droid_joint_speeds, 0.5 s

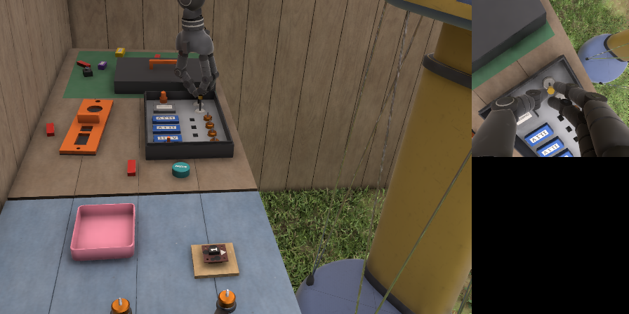R joints 81 75 -122 118 -57 -15 5, 448 -496 872, -8 4 -100, -53 84 8, 2, tips 0 -15 176, 15 14 178, -15 6 176. Torso joints 915. Base. Camera 1038 614 1412, -48 -71 -52, -85 52 7

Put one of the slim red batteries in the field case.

[0.00, 0.00, 0.00, 0.00, 0.00, 0.00, 0.00, 0.92, 0.000, -0.009, 0.000, 0.000, 0.006, 0.001, 0.000, 0.017, 0.002, 0.000, 0.000, 0.000, 0.000]
